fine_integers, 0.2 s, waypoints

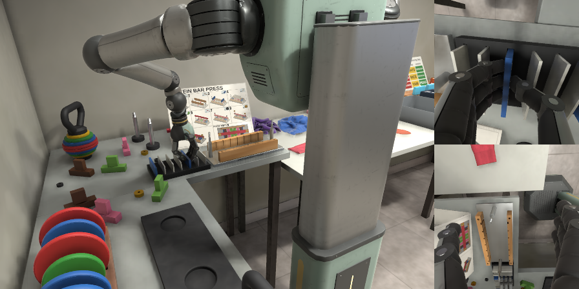R 453 -305 261, 1 0 -100, -100 -2 -1, 126, tips 0 -75 145, 23 74 147, 0 74 147, -23 74 147. L 485 194 56, 3 -9 -100, 1 100 -9, 2, tips 0 11 144, 23 -9 146, 0 -9 146, -23 -9 146. Base. Camera -518 506 548, 84 -38 -39, -43 -90 -4
45342,-30536,26117,-22418,21922,-51,12610,0,-7532,14508,2303,7365,14673,0,7365,14673,-2303,7365,14673,48479,19353,5603,147,31059,-1460,202,0,1062,14391,2303,-902,14601,0,-910,14638,-2303,-922,14605,0,0,0

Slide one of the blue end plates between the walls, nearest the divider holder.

45336,-30521,26122,-22414,21921,-47,12610,0,-7528,14510,2303,7360,14675,0,7360,14675,-2303,7360,14675,48487,19369,5621,148,31055,-1456,0,0,-1835,12591,2303,701,13806,0,811,13863,-2303,681,13810,-6,-2,-1
